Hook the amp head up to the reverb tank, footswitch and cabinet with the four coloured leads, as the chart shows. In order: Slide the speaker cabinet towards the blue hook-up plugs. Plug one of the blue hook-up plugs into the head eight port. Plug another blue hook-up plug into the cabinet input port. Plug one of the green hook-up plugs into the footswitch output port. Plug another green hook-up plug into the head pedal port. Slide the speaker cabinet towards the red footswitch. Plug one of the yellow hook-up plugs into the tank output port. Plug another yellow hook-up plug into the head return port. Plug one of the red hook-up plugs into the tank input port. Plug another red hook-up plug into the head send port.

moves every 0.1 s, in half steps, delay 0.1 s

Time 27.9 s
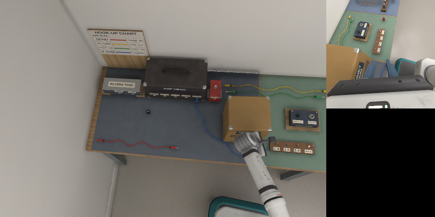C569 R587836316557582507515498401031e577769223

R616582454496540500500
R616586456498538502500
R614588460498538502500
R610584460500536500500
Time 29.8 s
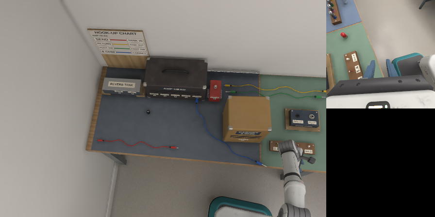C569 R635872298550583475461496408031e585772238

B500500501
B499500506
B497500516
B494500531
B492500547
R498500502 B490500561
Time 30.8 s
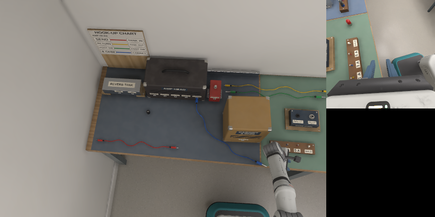C569 R617872300554583484477496403031e580772233

R498500500 B483501617
B483502623
B484502628
B484502630
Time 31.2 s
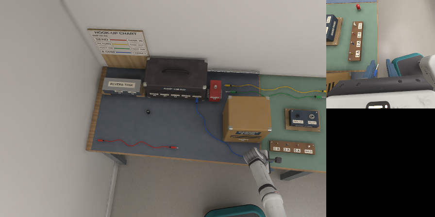C569 R596872300556583495498495400031e573772226

R500500500 B485503628
B485503623
B485503614
B488505606
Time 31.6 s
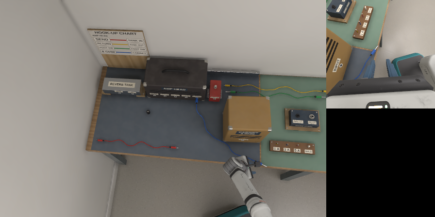C569 R573872295556583508521496402031e567772219

B489505596
B491506584
R500500502 B494507567
B496506551
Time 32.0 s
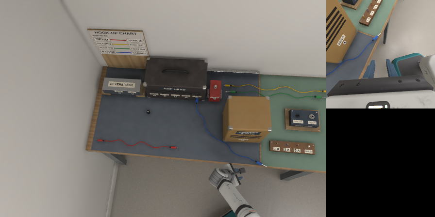C569 R555872289554583518537495407031e563772212

B499507536
R500502500
R504500500500502500500
R504500500
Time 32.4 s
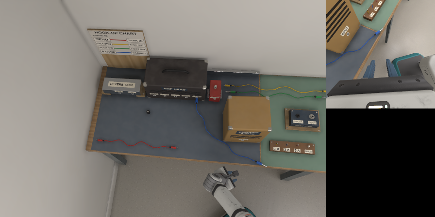C569 R550872286552583521543495410031e562772210

R500500502
hold
hold
hold
R521510517500514498500 B500500500
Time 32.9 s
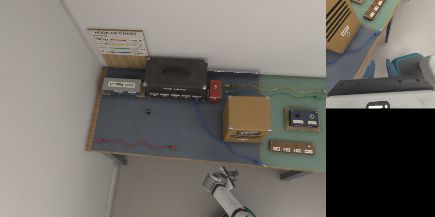C569 R549872287552583521543496410031e561772210

R545522538500528494500
R572538563498546490500
R587544573500556488500
R595548578502560488500
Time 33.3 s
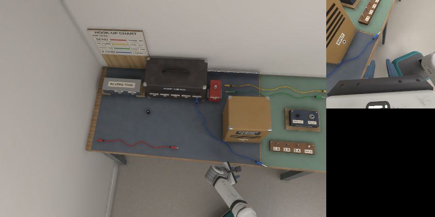C569 R556876293558581511527494404031e559775220

R589546571502556488500
R570536557502544490500
R550526542502532494500
R527512521504516496500
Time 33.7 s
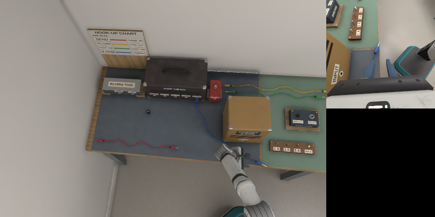C569 R573885307564576488489494401031e558785242

hold
R500500500
hold
hold
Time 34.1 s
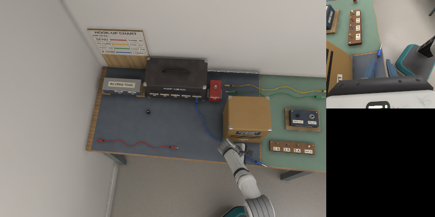C569 R577886310564575485482496402031e559787246

R520514499500496500500
R542530496500494500500
R558548492500490500500
R556552492500488500500
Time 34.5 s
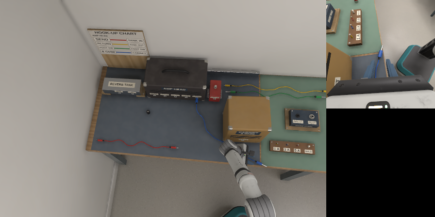C569 R580889310565575487484496401031e561787247

R542546494
R528532497500496500500
R516524497
R510520496500500500468
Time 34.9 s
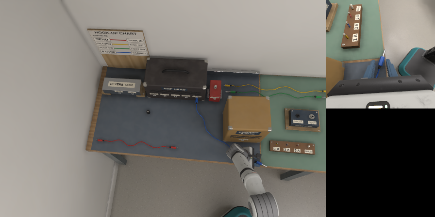C569 R589898309565575490489496401031e564789249

R506514498
hold
hold
hold
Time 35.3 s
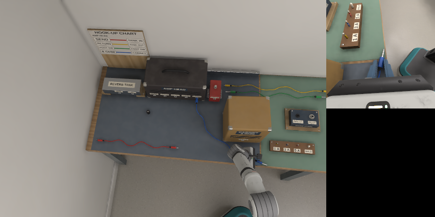C569 R591900309565575491490497401015e564789250

hold
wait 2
R502484492
R500460494498498502500
R494444502500480506500
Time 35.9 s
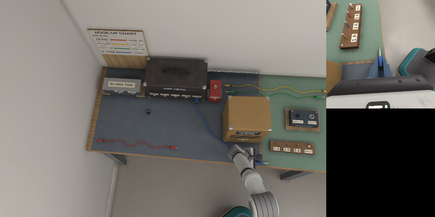C569 R591898308565575490490496401013e564789250

R486448507502460512500
R480464509503444516500
R476480511505440518500
R472492511507438520500
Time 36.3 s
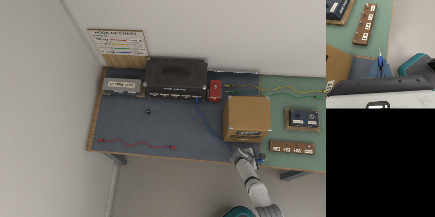C569 R588890310559581509518498402013e566781238

R470496511509440520500
R470496507513440520500
R468498505515440519500
R468498503517440519500
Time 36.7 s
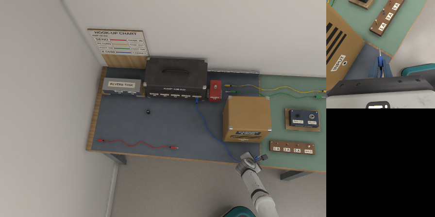C569 R582889312538586535556509418013e569775226

R466498503517440519500
R466498499519442519500
R466500495521442519500
R468500491525444517500
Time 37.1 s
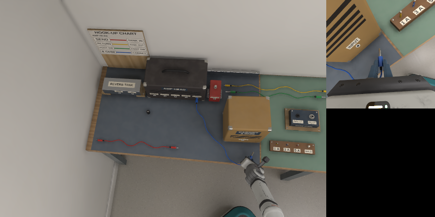C569 R575889312508583555581526448013e573772217

R470500487527446515500
R474500487526452513500
R480502489522458511500
R490502508514472507500
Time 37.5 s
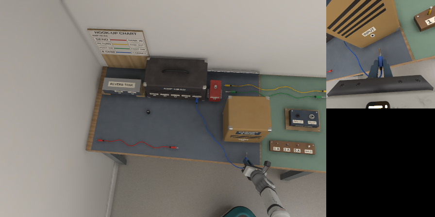C569 R570889309478572566590541485013e576772215

R497502526508486502500
R499502524
hold
R500498500
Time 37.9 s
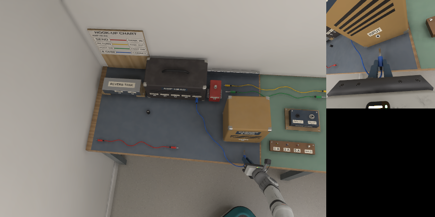C569 R569890313471568567590543496013e579774220

hold
hold
R499500518
R499502536
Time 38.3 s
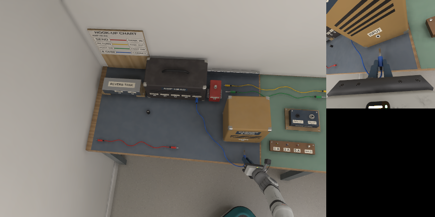C569 R569889313471568567590543496013e579774220

R496504550500502502500
R496504546
R497502528
hold
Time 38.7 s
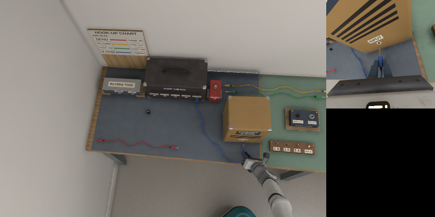C569 R568890322471568567590544495013e579776226

hold
R502498500
hold
hold
